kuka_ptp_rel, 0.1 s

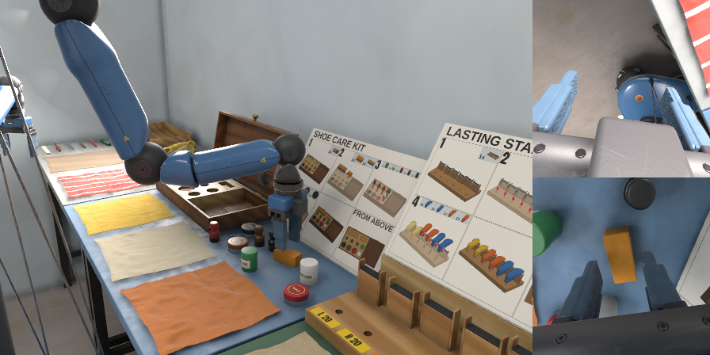R joints 76 14 87 0 -101 41, 188 -645 58, 0 0 -100, 89 -46 0, 45. L joints 16 19 95 0 -114 -16, 518 339 139, 0 0 -100, 0 -100 0, 94. Torso joints 695. Base. Camera -808 -805 548, 93 20 -31, 21 -98 0

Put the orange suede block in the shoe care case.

; hold
